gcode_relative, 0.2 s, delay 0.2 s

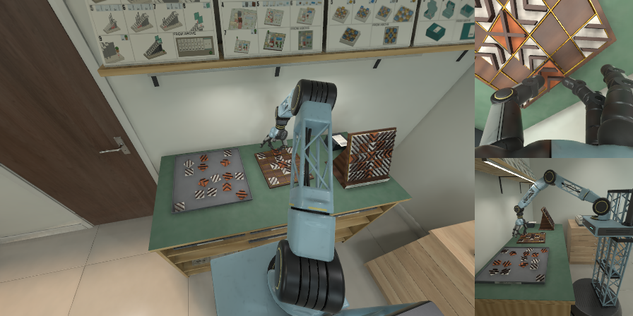R 816 -296 71, -1 0 -100, 70 71 -1, 33, tips 0 -30 176, 30 95 176, 0 26 178, -30 95 176. Base. Head -14 47. Camera 17 184 920, 66 -17 -73, -24 -97 0

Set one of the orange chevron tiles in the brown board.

G91 G1 X0.2 Y0.8 Z-6.0 A0.0 B0.0 C0.0 S18.0
